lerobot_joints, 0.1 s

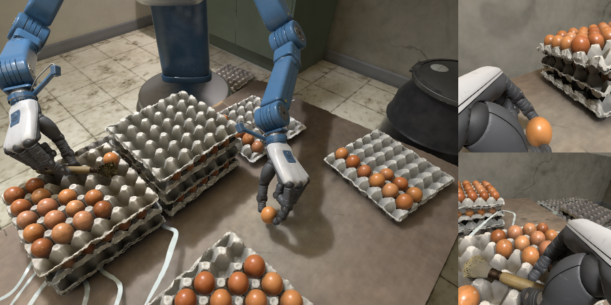R joints 34 34 -35 89 -136 48 -141, 867 -190 488, 14 47 -87, 99 -4 14, 2, tips 22 50 177, 22 85 178, 9 62 95, -14 58 84, -30 58 76. L joints 30 30 -32 72 3 -37 77, 944 364 380, 46 -26 -85, -79 -56 -26, 23, tips 21 -36 176, 22 -98 178, 9 -62 91, -14 -58 81, -30 -58 74. Torso joints 154. Camera 1392 247 1058, -71 0 -70, 0 100 0
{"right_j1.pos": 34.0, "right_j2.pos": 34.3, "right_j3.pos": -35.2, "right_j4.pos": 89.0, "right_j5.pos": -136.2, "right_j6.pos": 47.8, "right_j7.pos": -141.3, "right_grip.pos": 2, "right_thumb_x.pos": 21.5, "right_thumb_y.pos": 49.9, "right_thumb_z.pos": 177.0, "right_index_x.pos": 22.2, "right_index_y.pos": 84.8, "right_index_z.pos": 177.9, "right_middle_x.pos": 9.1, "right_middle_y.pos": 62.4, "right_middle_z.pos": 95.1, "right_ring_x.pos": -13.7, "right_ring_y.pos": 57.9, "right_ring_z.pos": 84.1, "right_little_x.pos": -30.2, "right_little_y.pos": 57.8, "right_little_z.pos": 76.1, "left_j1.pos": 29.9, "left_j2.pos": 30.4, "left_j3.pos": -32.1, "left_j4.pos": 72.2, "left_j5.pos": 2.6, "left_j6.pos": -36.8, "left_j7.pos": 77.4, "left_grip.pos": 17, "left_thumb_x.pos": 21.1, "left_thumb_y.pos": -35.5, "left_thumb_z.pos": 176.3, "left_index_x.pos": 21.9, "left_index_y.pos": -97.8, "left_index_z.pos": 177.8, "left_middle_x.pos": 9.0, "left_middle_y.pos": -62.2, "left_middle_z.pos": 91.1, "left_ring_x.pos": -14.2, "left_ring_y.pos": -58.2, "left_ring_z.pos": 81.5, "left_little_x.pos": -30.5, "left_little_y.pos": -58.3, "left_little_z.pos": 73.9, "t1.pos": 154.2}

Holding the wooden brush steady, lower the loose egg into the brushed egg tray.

{"right_j1.pos": 33.6, "right_j2.pos": 33.8, "right_j3.pos": -34.3, "right_j4.pos": 89.0, "right_j5.pos": -136.5, "right_j6.pos": 48.3, "right_j7.pos": -141.9, "right_grip.pos": 0, "right_thumb_x.pos": 22.5, "right_thumb_y.pos": 61.6, "right_thumb_z.pos": 173.9, "right_index_x.pos": 23.2, "right_index_y.pos": 76.3, "right_index_z.pos": 175.3, "right_middle_x.pos": 9.1, "right_middle_y.pos": 62.4, "right_middle_z.pos": 91.1, "right_ring_x.pos": -14.7, "right_ring_y.pos": 58.9, "right_ring_z.pos": 80.1, "right_little_x.pos": -30.2, "right_little_y.pos": 58.9, "right_little_z.pos": 73.1, "left_j1.pos": 27.0, "left_j2.pos": 32.0, "left_j3.pos": -28.2, "left_j4.pos": 79.2, "left_j5.pos": -1.5, "left_j6.pos": -46.3, "left_j7.pos": 82.8, "left_grip.pos": 6, "left_thumb_x.pos": 22.2, "left_thumb_y.pos": -45.1, "left_thumb_z.pos": 174.3, "left_index_x.pos": 22.9, "left_index_y.pos": -89.1, "left_index_z.pos": 175.9, "left_middle_x.pos": 9.0, "left_middle_y.pos": -64.2, "left_middle_z.pos": 89.1, "left_ring_x.pos": -14.2, "left_ring_y.pos": -60.2, "left_ring_z.pos": 79.5, "left_little_x.pos": -30.1, "left_little_y.pos": -58.6, "left_little_z.pos": 72.8, "t1.pos": 153.7}
